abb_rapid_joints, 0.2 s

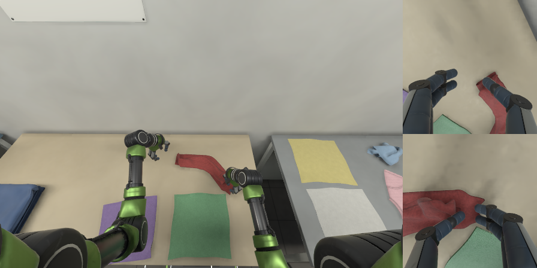R joints -5 -13 109 21 -63 145, 432 -154 805, -2 -1 -100, -81 -59 2, 17, tips 0 -17 143, 12 17 145, -12 17 145. L joints 7 10 97 32 -76 127, 589 223 883, 9 0 -100, 70 -71 6, 45, tips 0 32 146, 12 -31 147, -12 -31 146. Torso joints 662. Base. Head 0 52. Camera 108 0 1661, 62 0 -78, 0 -100 0
T_ROB_R: MoveAbsJ [-5.2,-12.8,109.2,21.2,-63.2,145.2], vmax, fine, tool0;
T_ROB_R: g_MoveTo 16.8;
T_ROB_R: Set_thumb [0.0,-17.2,143.4];
T_ROB_R: Set_index [11.5,16.9,144.8];
T_ROB_R: Set_middle [-11.5,16.7,145.0];
T_ROB_L: MoveAbsJ [6.8,9.9,96.5,31.9,-76.1,127.5], vmax, fine, tool0;
T_ROB_L: g_MoveTo 45.3;
T_ROB_L: Set_thumb [0.0,31.8,145.7];
T_ROB_L: Set_index [11.5,-30.7,147.0];
T_ROB_L: Set_middle [-11.5,-30.7,146.5];
Set_torso [661.7];
Set_base [0.0,0.0,0.0];
Set_head [0.0,51.6];

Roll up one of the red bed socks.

T_ROB_R: MoveAbsJ [-5.3,-12.9,108.7,21.3,-62.5,145.1], vmax, fine, tool0;
T_ROB_R: g_MoveTo 25.7;
T_ROB_R: Set_thumb [0.0,-22.1,145.2];
T_ROB_R: Set_index [11.5,21.2,146.0];
T_ROB_R: Set_middle [-11.5,20.8,146.3];
T_ROB_L: g_MoveTo 45.1;
T_ROB_L: Set_thumb [0.0,31.4,145.7];
T_ROB_L: Set_index [11.5,-30.0,146.9];
T_ROB_L: Set_middle [-11.5,-30.3,146.4];
Set_base [0.0,-0.1,0.0];
Set_head [0.2,51.6];
